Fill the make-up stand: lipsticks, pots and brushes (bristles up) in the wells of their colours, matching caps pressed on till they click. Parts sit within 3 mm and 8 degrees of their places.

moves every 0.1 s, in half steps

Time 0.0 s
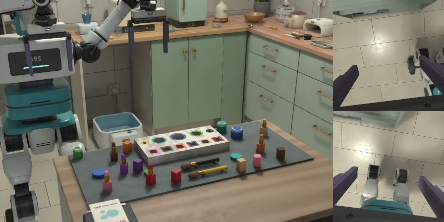C522 R395616623500600500408500461128e321563621 L482610666500600500408500461128e462563735

hold
R500496500 L500496500
R500484500e500484500 L500484500e500484500
R500468500e500466500 L500468500e500466500
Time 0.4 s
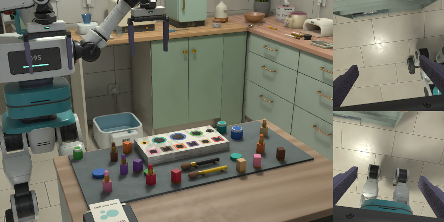C522 R395613623500600500408500461128e321561621 L482608666500600500408500461128e462562735

R500456502e500456500 L500456500e500456500
R500448500e502456502 L500448500e498454498
R500450500e502456502 L500450500e498456498
R500456500e500458502 L500456500e498458500
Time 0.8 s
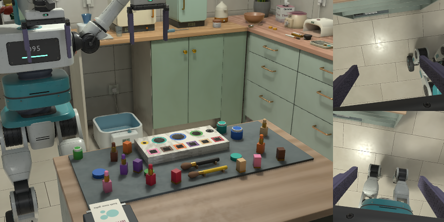C522 R394602623500600500408500461128e321552622 L482597666500600500408500461128e461552735

R500460500e500460500 L500460500e500460500
R500462500e500460500 L500462500e500460500
R500462500e500460500 L500462500e500460500
R500462500e500460500 L500462500e500460500
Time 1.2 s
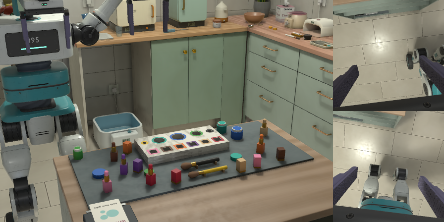C522 R394593623500600500408500461128e321543622 L482588666500600500408500461128e461543735

R500468500e498462498 L500468500e504464502
R500480500e499470496 L500482500e503472504
L500494500e502488502
hold
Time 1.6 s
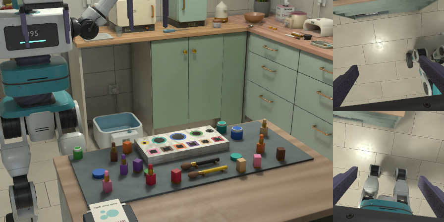C522 R394590623500600500408500461128e321537621 L482585666500600500408500461128e462537735

hold
hold
hold
R500500500 B500500502
B500500508
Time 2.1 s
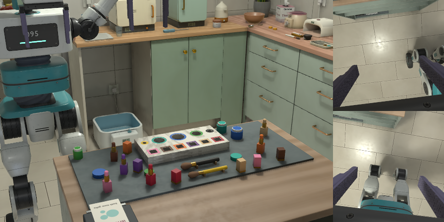C522 R395590623500600500408500461128e321537621 L482585666500600500408500461128e462538736

B500500517
B500500527
R502500500 L502500502 B500500536
B500500544
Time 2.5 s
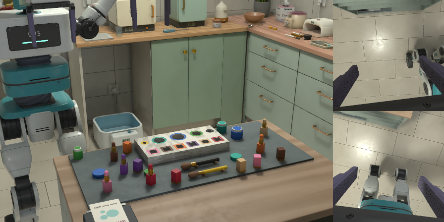C522 R401590626500600500411500454128e327537619 L485585676500600500411500454128e459538744

R502500502 L500500502 B500500551
L500500502 B500500557
B500500563
B500500569
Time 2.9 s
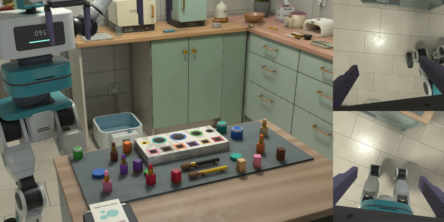C522 R414590636500600500420500439128e343537617 L488585700500600500421500439128e451538762

B500500574
B500500577
B500500579
B500500580
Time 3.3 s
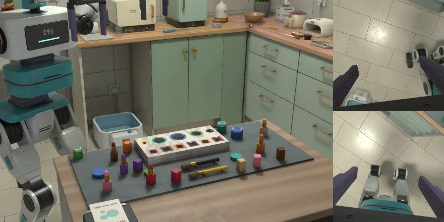C522 R428590653500600500437500423128e364537617 L485585732500600500437500422128e435538784

B500500580
B500500579
B500500577
B500500574
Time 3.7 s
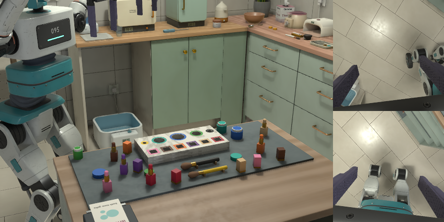C522 R439590673500600500457500410128e385537623 L475585764500600500458500409128e413538802

B500500570
B500500565
B500500559
B500500553
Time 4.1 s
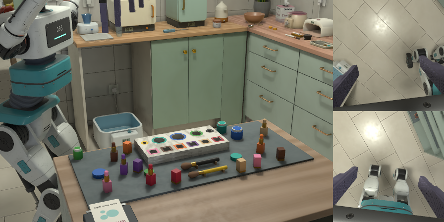C522 R443590691500600500476500403128e401537631 L460585787500600500477500403128e392538813

B500500545
B500500537
B500500529
R500500498 L500500498 B500500520
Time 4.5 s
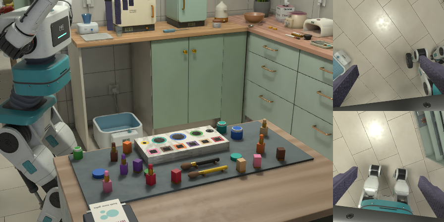C522 R444590703500600500488500401128e409537638 L450585800500600500489500401128e379538817

B500500511
R500500498 L502500498 B502500503
B508500500
L502500498 B517500499
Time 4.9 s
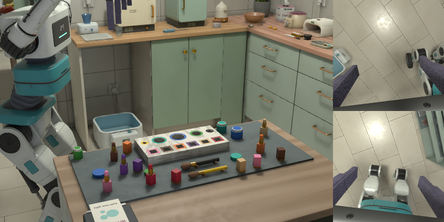C522 R445590704500600500490500400128e412537638 L449585801500600500490500400128e379538817

B527500500
B537500500
B545500499
B552500499
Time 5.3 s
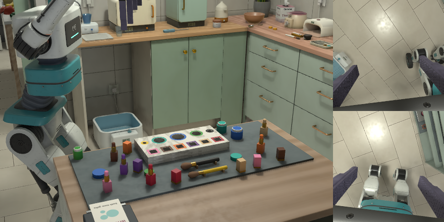C522 R460590702500600500490500401128e426537637 L464585799500600500490500400128e394538815

B557500499
B562500499
B565500499
B567500499
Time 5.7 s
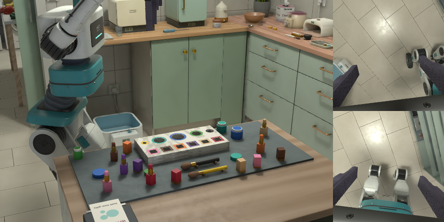C522 R487590699500600500490500401128e453537634 L492585796500600500490500401128e421538812

B567500499
B567500498
B564500498
B561500499
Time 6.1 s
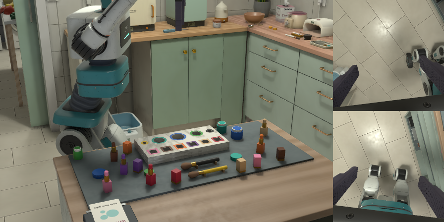C522 R517590696500600500489500401128e482537630 L522585793500600500489500401128e451538809

B556500500
B549500499
B541500499
B533500499
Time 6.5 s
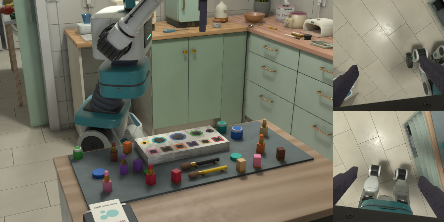C522 R539590693500600500489500401128e504537628 L544585790500600500489500401128e473538807

B525500500
B516500500
hold
B501500495
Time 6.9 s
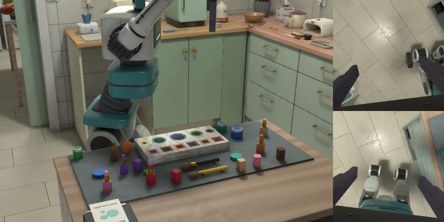C522 R547590692500600500489500401128e512537627 L552585789500600500489500401128e481538806

B501500487
B504500477
L504502499 B506499469
R502500498 B508499460
